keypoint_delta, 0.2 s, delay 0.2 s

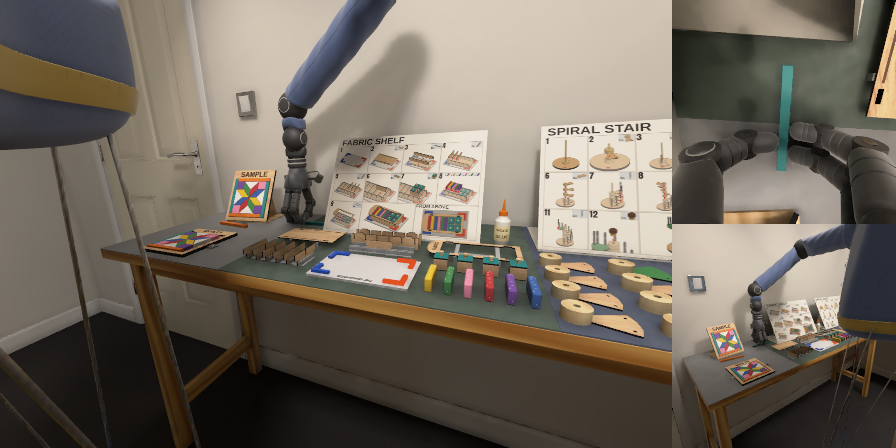R -126 245 965, 0 100 0, -43 0 -90, 11, tips 0 -18 159, 15 16 160, -15 16 160. Camera 254, -1 26 97, 100 5 0

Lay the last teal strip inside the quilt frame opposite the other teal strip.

R500500500495501490505501510t500505500i500492500m500493500
